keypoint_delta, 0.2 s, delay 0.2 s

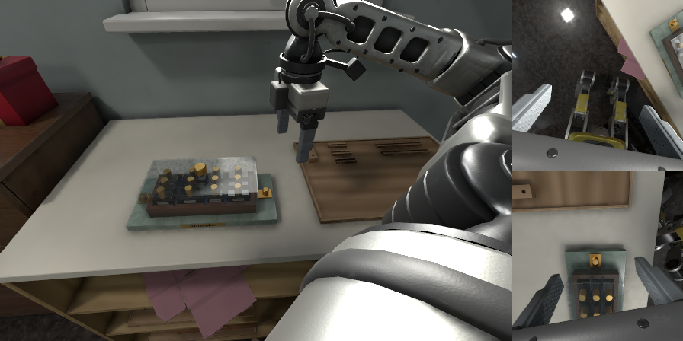R 69 246 361, 0 100 1, 26 1 -96, 89. L -299 48 68, 0 100 0, 69 0 72, 110. Base. Head -46 42. Camera 427, 0 67 74, 100 0 0

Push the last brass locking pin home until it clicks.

done
